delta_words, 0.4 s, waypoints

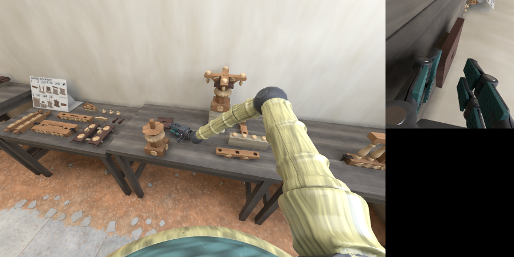R -145 698 803, -74 20 65, -15 -98 14, 36. Base. Head -11 41. Camera 737, 0 66 75, 100 0 0

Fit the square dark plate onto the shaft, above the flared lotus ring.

R left 30 down 16 away 25 tipaway 0 B500500500
